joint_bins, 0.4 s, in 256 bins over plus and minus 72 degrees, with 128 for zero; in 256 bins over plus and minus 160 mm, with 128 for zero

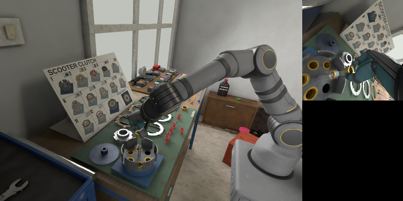R joints -3 35 49 87 -69 75 82, 509 214 923, -4 -22 -98, 95 -30 3, 7, tips 13 25 104, 13 52 105, 5 38 53. Torso joints 455. Base. Camera 303 620 1279, 35 -82 -45, -90 -42 7

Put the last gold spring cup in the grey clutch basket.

119 132 124 131 130 137 149 0 128 128 128 128 128 128 128 128 128 128 128 128 128
